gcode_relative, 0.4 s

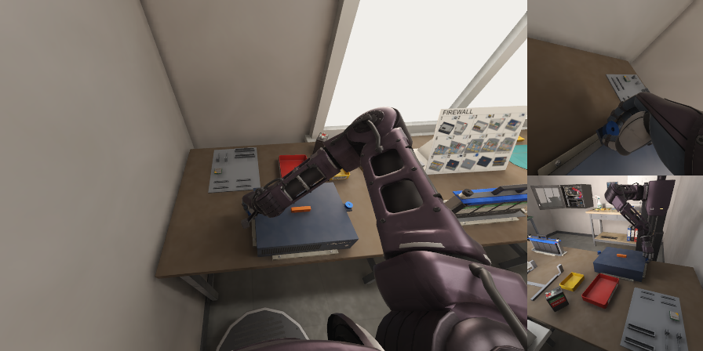R 459 -46 101, -1 -1 -100, 93 37 -1, 17, tips 13 25 104, 20 54 105, 4 53 105, -8 34 48, -18 34 43. Base. Head -12 48. Camera 129 -20 660, 65 -14 -74, -21 -98 0

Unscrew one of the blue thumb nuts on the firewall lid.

G91 G1 X0.3 Y0.4 Z0.3 A0.0 B-0.1 C28.5 S1.8
M100 (ring) -0.9 0.8 -0.9
M100 (little) -0.2 0.6 -1.0
